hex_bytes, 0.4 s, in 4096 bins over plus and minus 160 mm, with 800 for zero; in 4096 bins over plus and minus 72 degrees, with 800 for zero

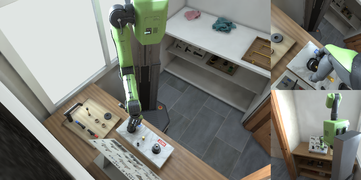R -58 1034 514, -32 84 -44, 49 54 69, 61, tips 15 9 124, 24 84 125, 6 84 125, -10 40 66. Camera 1160, -3 79 62, 100 3 0

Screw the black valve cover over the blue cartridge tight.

81281883B7DF65F57A85980284D8008007CB8007FF7C68018008067F3
